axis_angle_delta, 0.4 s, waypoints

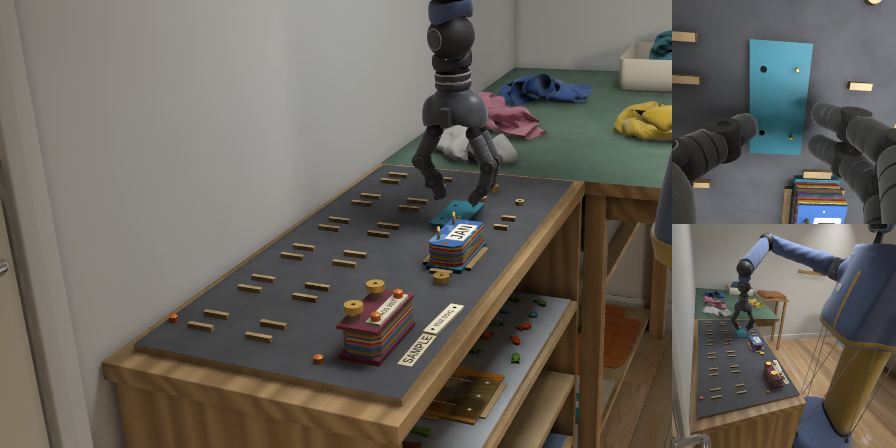R 649 -232 72, -3 -1 -100, -98 -21 3, 43, tips 0 -34 176, 15 32 178, -15 32 178. Base. Camera -188 1099 617, 60 -72 -36, -78 -62 -6

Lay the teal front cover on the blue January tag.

position: 0.5 -0.8 -0.8; rotation: -0.39 -0.92 -0.07 0.4; gripper: 4.4; thumb: 0.0 0.0 0.0; index: 0.0 0.0 0.0; middle: 0.0 0.0 0.0
base: 0.0 0.0 0.0
